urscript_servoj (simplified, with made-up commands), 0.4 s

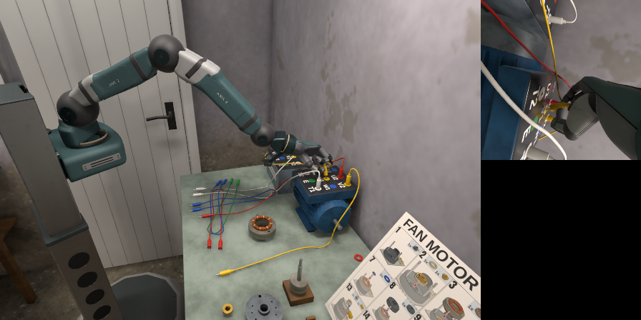R joints 46 57 82 -26 -66, 582 -570 186, 6 -85 -53, 100 2 8, 0, tips 18 38 103, 18 62 107, 6 44 69. Torso joints 754. Base. Camera -112 -967 657, 56 67 -49, 75 -66 -3
servoj([0.7985, 0.9942, 1.4246, -0.4614, -1.1462])
rq_move(255)
set_thumb([0.018, 0.038, 0.103])
set_index([0.018, 0.062, 0.107])
set_middle([0.006, 0.044, 0.069])
set_torso([0.754])
set_base([0.000, 0.000, 0.0000])

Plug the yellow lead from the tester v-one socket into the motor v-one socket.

servoj([0.7992, 1.0038, 1.4171, -0.4622, -1.1493])
set_thumb([0.019, 0.044, 0.101])
set_index([0.020, 0.052, 0.103])
set_middle([0.007, 0.044, 0.064])
set_base([0.000, 0.000, -0.0002])
